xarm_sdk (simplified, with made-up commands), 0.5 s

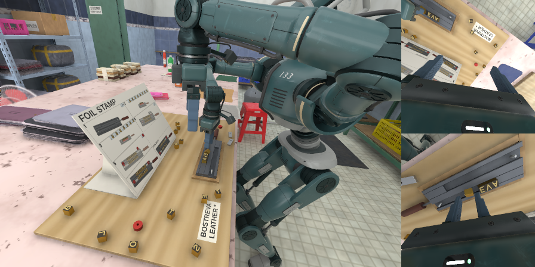R 363 33 83, 1 0 -100, 46 89 1, 30. L 454 265 308, 0 0 -100, 0 100 0, 110. Base. Camera 476 671 480, -10 -87 -48, -99 9 6
right.set_servo_cartesian([363.2, 33.1, 82.8, 179.7, 0.2, 152.7])
right.set_gripper_position(233)
left.set_servo_cartesian([453.7, 265.2, 308.4, -179.9, 0.0, -179.9])
left.set_gripper_position(850)
base.move(0.0, 0.0, 0.0)

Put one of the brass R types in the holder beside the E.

right.set_servo_cartesian([363.3, 33.1, 68.3, 179.7, 0.2, 152.7])
